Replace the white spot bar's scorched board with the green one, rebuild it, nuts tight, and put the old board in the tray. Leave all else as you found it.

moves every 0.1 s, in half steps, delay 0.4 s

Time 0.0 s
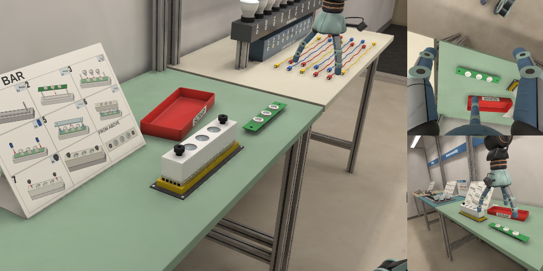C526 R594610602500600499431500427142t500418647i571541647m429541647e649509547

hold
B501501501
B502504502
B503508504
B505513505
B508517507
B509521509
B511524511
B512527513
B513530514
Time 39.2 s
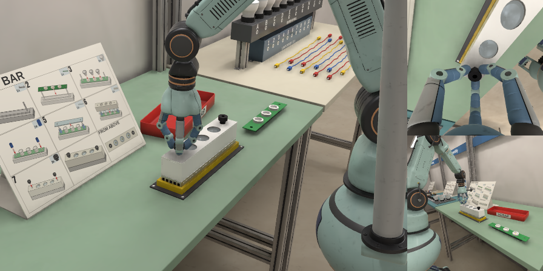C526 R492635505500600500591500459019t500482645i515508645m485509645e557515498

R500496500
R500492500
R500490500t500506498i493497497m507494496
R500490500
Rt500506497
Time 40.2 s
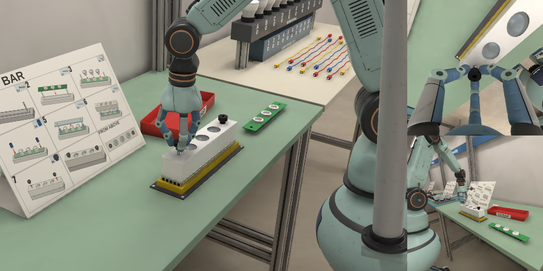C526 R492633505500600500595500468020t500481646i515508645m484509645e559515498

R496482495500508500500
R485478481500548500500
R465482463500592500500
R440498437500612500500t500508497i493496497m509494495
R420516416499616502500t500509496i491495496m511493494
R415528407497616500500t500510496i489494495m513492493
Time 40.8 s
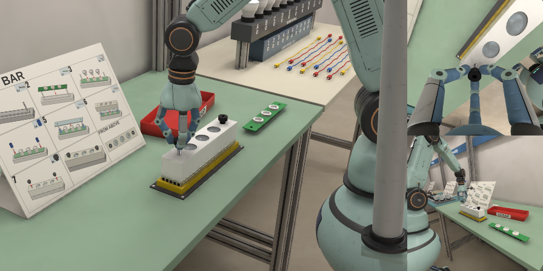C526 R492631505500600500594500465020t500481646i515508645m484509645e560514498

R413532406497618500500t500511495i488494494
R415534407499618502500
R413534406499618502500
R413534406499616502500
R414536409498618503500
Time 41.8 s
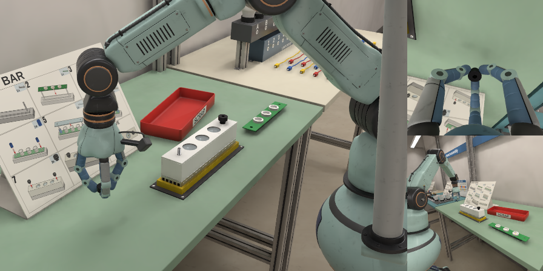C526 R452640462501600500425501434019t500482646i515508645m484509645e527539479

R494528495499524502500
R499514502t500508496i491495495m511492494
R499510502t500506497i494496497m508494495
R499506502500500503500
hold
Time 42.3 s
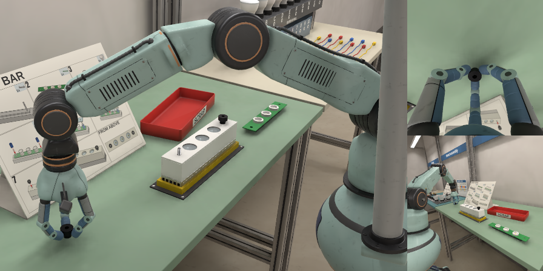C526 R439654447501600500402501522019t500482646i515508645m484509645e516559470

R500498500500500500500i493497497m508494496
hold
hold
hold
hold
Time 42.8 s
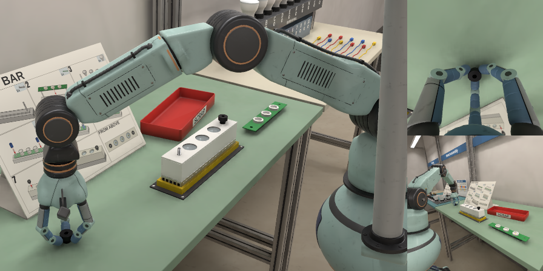C526 R439657447500600500403500524020t500481646i515508645m484509645e516560470

Rt500504498i497498498m504497498
Rt500499500i500499500m501500500
Rt500498500i502501500m498501500
Rt500496500i503502500m496502500
Ri503502500
Rt500497500i503502500
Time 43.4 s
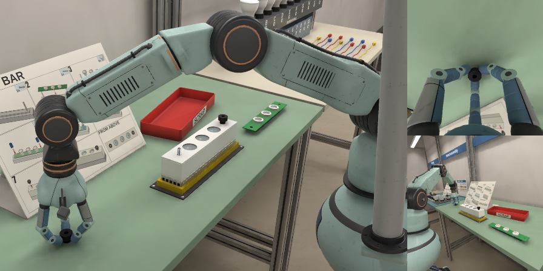C526 R439657447500600500403500524021t500481646i515508645m484509645e515560470

Rt500498501i503503501m498501501
Rt500498501i503503501m498501501
R500498500m498501501
R500478500t500499500
R503454502500504500500t500497500i503502500m497502500
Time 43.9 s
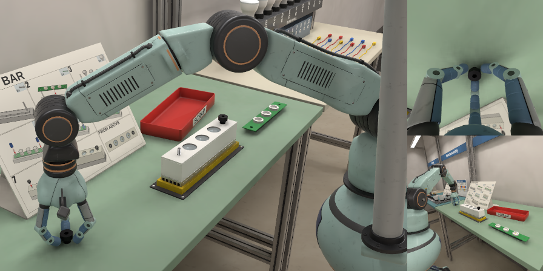C526 R439657447500600500403500524030t500476646i520510646m480511645e515560470

R510428510500520500500
R519414525500538500500m498502500
R541420554500562500500
R562436580498580499500
R574458597498588499500
R578476602500590500500
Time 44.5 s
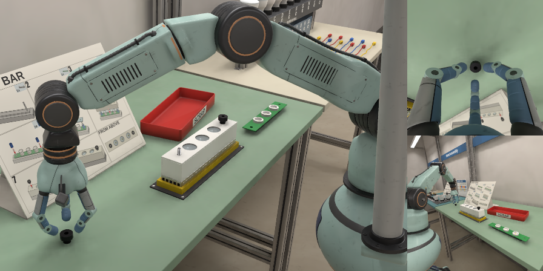C526 R439647448500600500405500530037t500473647i523513646m477513646e518555471

R579484604501590498500
R583484606500590497500
R581484605500588497500
R580484606501590498500
R580486606501590498500
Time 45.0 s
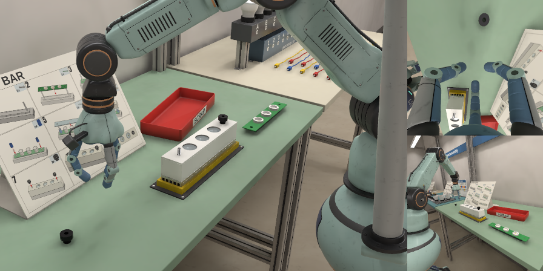C526 R455633469499600500447500585039t500472647i524514646m476514646e533532484

R581486605500590500500
R581484605500590500500
R579484604501588498500
R579486604501588498500
R581486608500590497500
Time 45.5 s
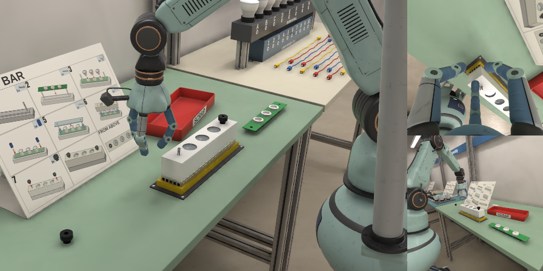C526 R477628498500600500528501596039t500472647i524514646m476514646e550519496

R581484608500590497500
R579486604502588497500
R575492600502590497500
R567502589501588498500
R549512565501570498500
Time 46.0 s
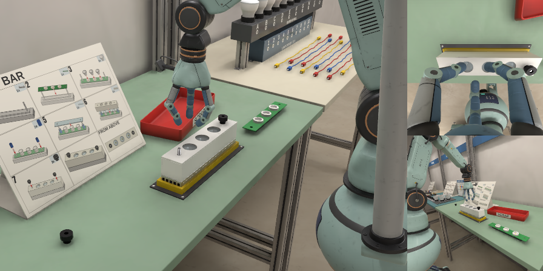C526 R499624526499600499591501542039t500472647i524514646m476514646e566512502

R528520539501550498500
R509516517501526498500
hold
R499500502503500500500
R500500500
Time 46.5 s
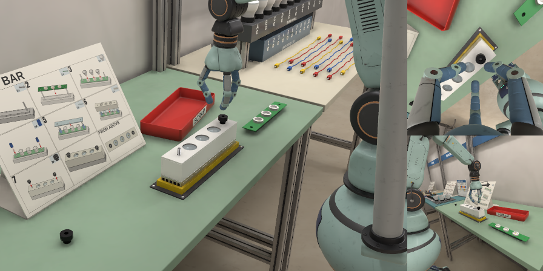C526 R517624550499600499594500465039t500472647i524514646m476514646e572511506

hold
hold
hold
hold
hold
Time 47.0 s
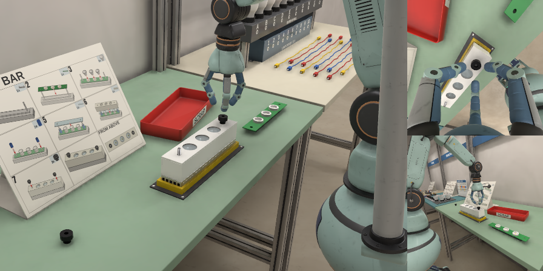C526 R519626552500600500589500455039t500472647i524514646m476514646e572511507

hold
R500502500
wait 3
R501520498500502500500
R503540500500504500500
R501540498
R500530500
R500524500500500500500
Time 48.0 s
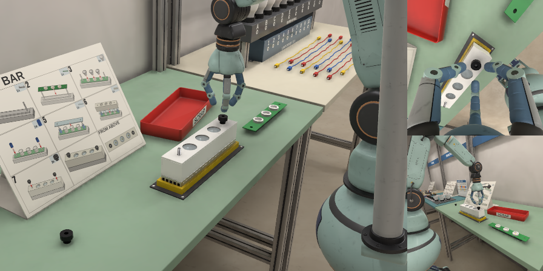C526 R519626552500600500589500455039t500472647i524514646m476514646e572511507

R500522500
R500514500
hold
hold
Rt500506500i495497500m504497500
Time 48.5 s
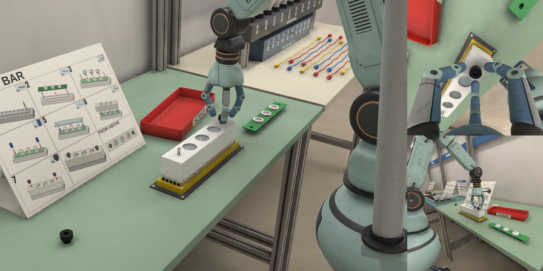C526 R519635552500600500588500453039t500472647i524514646m476514646e567513510

Rt500512500i490494500m509494500
Rt500512500m510494500
Rt500512500i490494500m510494500
Rt500501499i499499499m502499499
Rt500505496i494496496m506496496
Rt500510494i488493492m513493492
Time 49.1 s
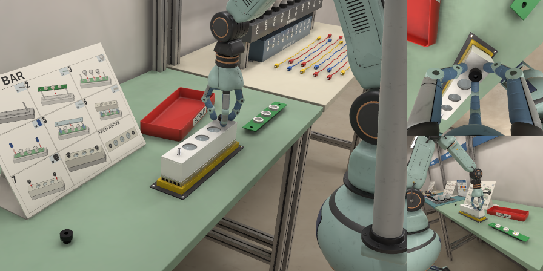C526 R519636552500600500588500453031t500477647i521512647m479512646e567514511

Rt500514493i484491491m516491491
Rt500511495i488493493m513493493
Rt500508496i490495495m510494495
hold
hold
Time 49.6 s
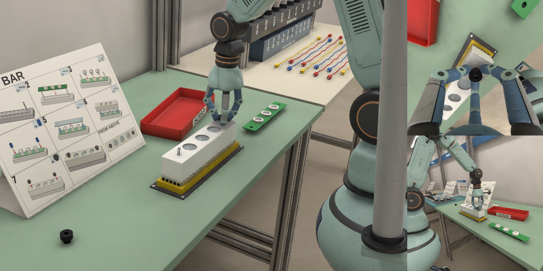C526 R519637552500600500588500453020t500483646i516509646m483509646e567514511

R500498500500454500500t500510495i488493494m512493493
R500498500500408500500m513493493
R500498500500390500500t500511495i487491493m515494492
R500498500501388498500t500513494i486490491m517493491
R502498501501388498500t500514493i484489490m519492490
R502498501500388500500t500515493i484488490m520492489
R502498501500388500500
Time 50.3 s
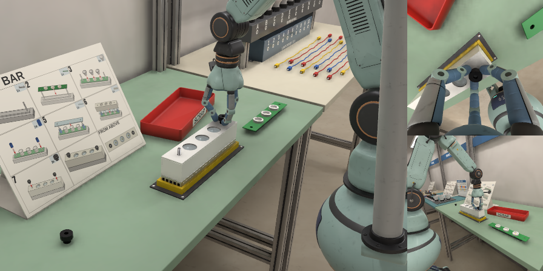C526 R519637552500600500600500494019t500483646i515510646m483508646e567514511

R502498501500386500500m520493489
R500498503500388500500
R500498503501388498500
R500498503501388498500
R499498502500388500500
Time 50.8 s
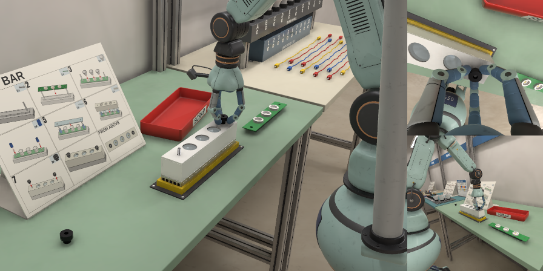C526 R519637551500600500555500583019t500483646i515509646m483507646e567514511

R498498503500390500500
R498498503501388498500
R499498502501388498500
R499498502500390500500
R499498502500388500500
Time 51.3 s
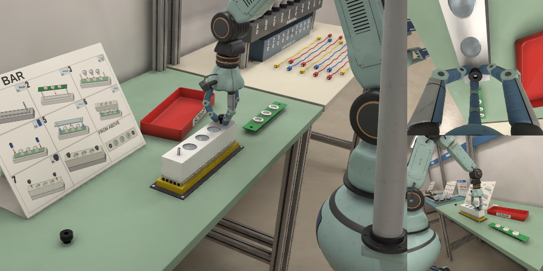C526 R519636551500600500456500590019t500483646i515509646m484508646e567514511

R499498502500388500500
R499498502500388500500
R497498500501390498500
R497498500501388498500t500516492i483488490m519494490
R497498500500388500500
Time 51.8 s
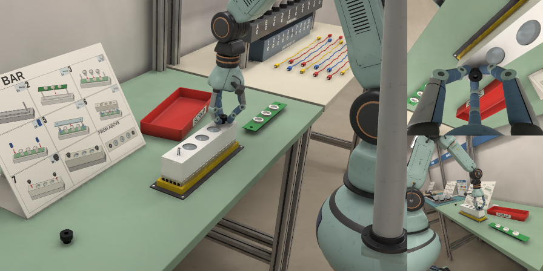C526 R519636552500600500400500507019t500483646i515509646m484508646e567514511

R497498500500388500500
R498498499500390500500
R498498499500388500500
R500498500500390500500
R501498498500388500500
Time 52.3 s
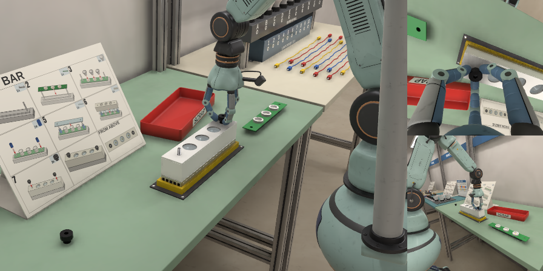C526 R519636552500600500444500417019t500483646i516508646m485508645e567514511

R501498498500396500500
R501498498500436500500
R501498498500476500500i482489489m518491490
hold
hold
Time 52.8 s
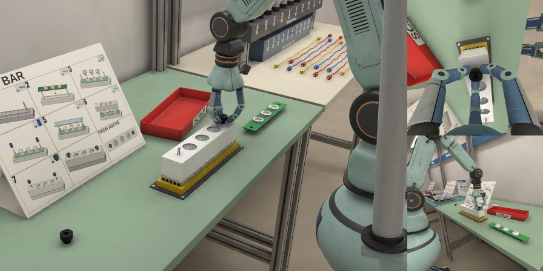C526 R519636552500600500543500409019t500483646i516508646m485509646e567514511

R500498500500498500500t500511495i486492492m514493493
R500498500500494500500t500504498i495497498m505498498
R501498498500498500500t500499500i501500500m499501500
R501498498500512500500t500497500i503501500m498502500
R500500500500552500500t500496500i504502500m497502500
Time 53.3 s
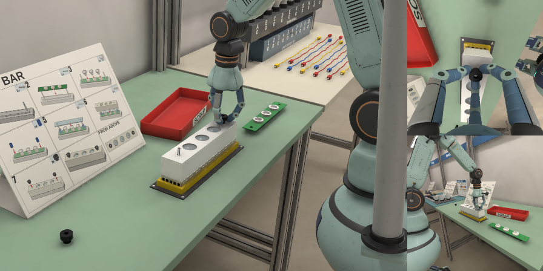C526 R519636552500600500559500420019t500483646i516508646m485509646e567514511

R500500500499590502500
R500500500499608502500t500497500m499501500
R500500500500610500500t500498500i501501500m499501500
R500500500500612500500t500498500m499501500
R500500500500612500500i500501500
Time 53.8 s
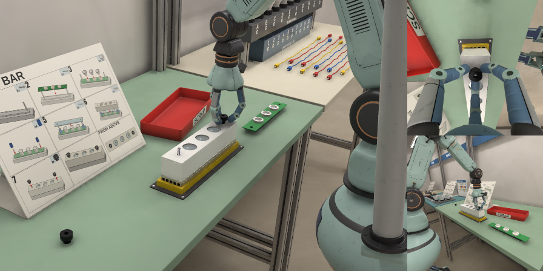C526 R519636552500600500538500408026t500479646i519510646m482511646e567514511

R500500500500612500500m499500500
R500500500500610500500
R500500500500612500500m499500500
R500500500500610500500
R500500500500610500500
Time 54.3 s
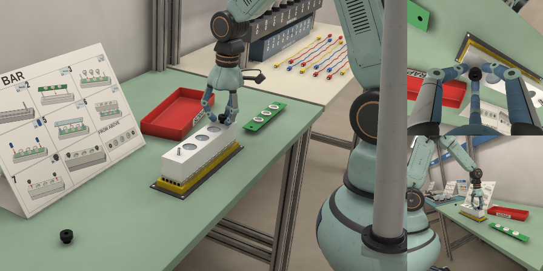C526 R519636552500600500440500420030t500476646i520511646m480512646e567514511

R500500500500612503500
R500500500500612503500
R500500500500610500500
R500500500500610500500
R499500502499612502500
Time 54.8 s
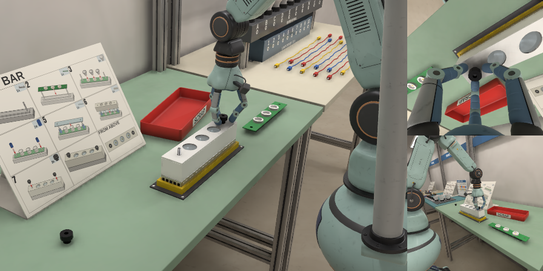C526 R519636552500600500401500511031t500476646i520512646m479512646e567514511

R500500500499612502500
R500500500500610500500
R500500500500610500500
R500500500500612500500
R500500500500610500500
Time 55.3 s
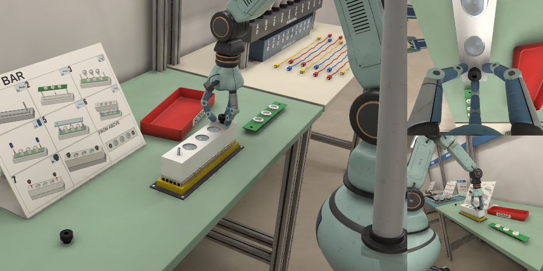C526 R519636552500600500460500592031t500476646i520512646m479512646e567514511

R500500500502612501500
R500500500502612501500
R500500500499610502500
R500500500499612502500
R500500500500612500500
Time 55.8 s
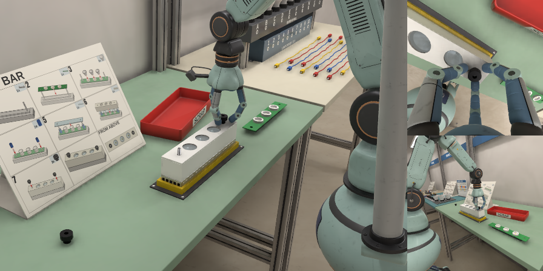C526 R519636552500600500558500581031t500476646i520512646m479512646e567514511

R500500500500612500500
R500500500500604500500t500506500i495497500m504497500
R500500500500564500500t500512500i490494500m510494500
R500500500500514500500t500512500i490494500
R500500500500456500500t500500499i498499499m501500499
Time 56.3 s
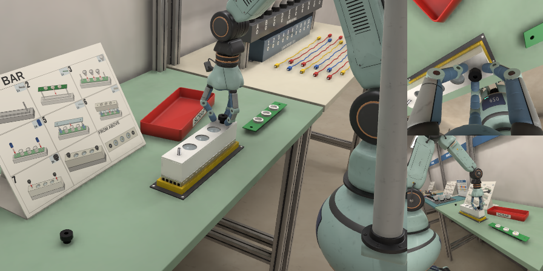C526 R519636552500600500600500491031t500476646i520512646m479512646e567514511

R500500500501412498500t500503496i492496494m507496495
R500502500501392498500t500508494i487492491m513493491
R501500498500386500500t500512494i486492491m516492491
R501498498500386500500t500511495
R500498500500388500500
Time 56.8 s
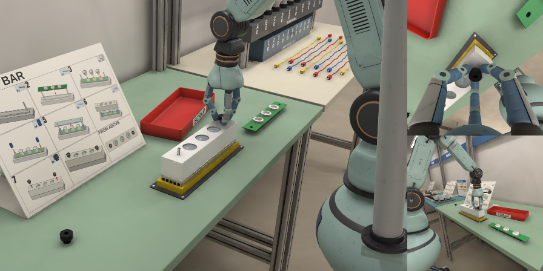C526 R519636552500600500597500475022t500482647i516509648m482509647e567514511

R500498500500388500500
R500498500500388500500i487493493
R502498501501388498500
R502498501501390498500
R502498501500390500500
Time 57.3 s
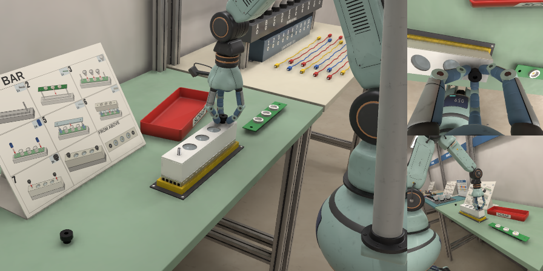C526 R519636552500600500571500571019t500483646i515508645m483508646e567514511

R502498501498390499500
R500498503500388500500
R500498503500388500500
R500498503501388498500
R500498503501388498500
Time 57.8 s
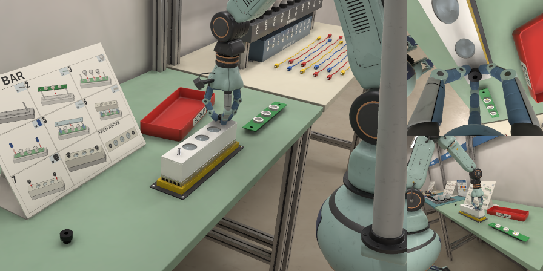C526 R519636552500600500475500597019t500482646i515507646m484508646e567514510

R500498503500388500500
R500498503500390500500
R498498503500388500500
R498498503500388500500
R499498502500390500500
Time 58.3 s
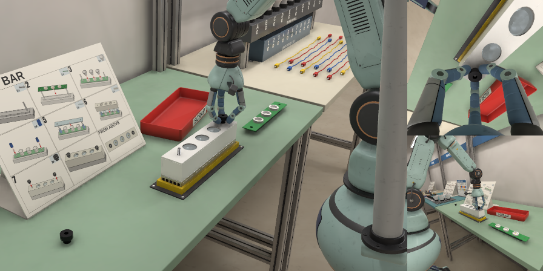C526 R519636551500600500404500527019t500483646i515507646m484509646e567514511

R499498502503388500500
R499498502503388500500i486495493m513492492
R499496502500390500500
R497498500500390500500
R497498500500390500500
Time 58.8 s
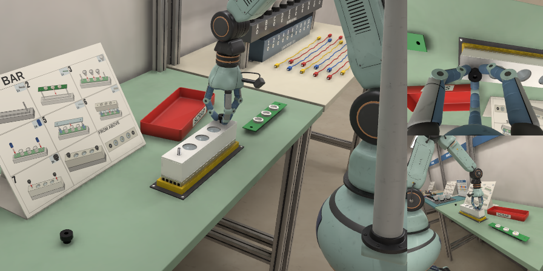C526 R519636552500600499428500431019t500483646i515507646m484509646e567514511

R497496500500388500500
R497498500500396500500
R498498499500434500500
R498498499500476500500
hold
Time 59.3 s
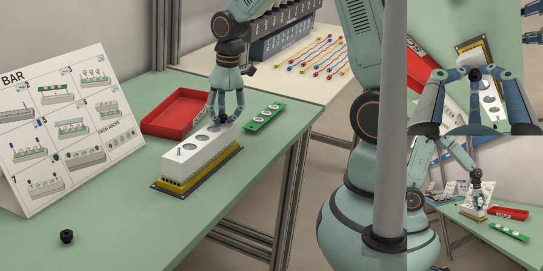C526 R519636552500600500523500403019t500483646i515508646m483508645e567514511

hold
R498498499500498500500t500508496i490495495m511494494
R498498499500496500500t500503499i497498499m504498499
R498498499500500500500t500499500i501501500m499500500
R498498499500512500500t500497500i503502500m497501500
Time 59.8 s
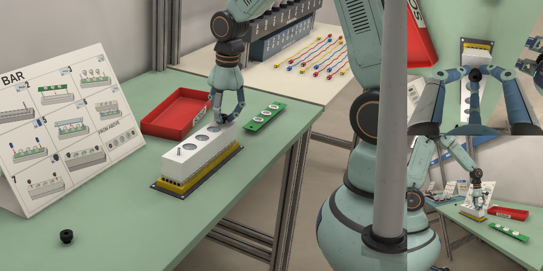C526 R519636552500600500559500420019t500483646i515508646m483508646e567514511

R498498499500552500500t500497500m497501500
R501498498500590500500
R501500498500608500500m500501500
R500500500500610500500t500499500i501501500
R500500500499610502500t500498500i502501500m500501500
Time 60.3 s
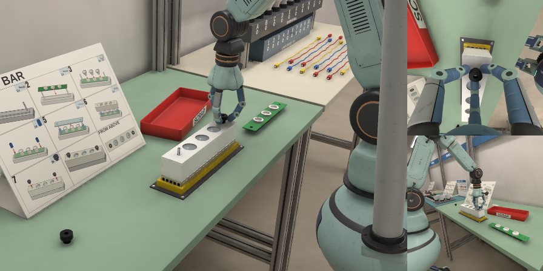C526 R519636552500600500554500416024t500481646i518510646m482509646e567514511

R500500500499610502500t500497500m499501500
R500500500500614500500t500498501
R500500500500612500500i501501501
R500500500500612500500m499501501
R500500500500612500500
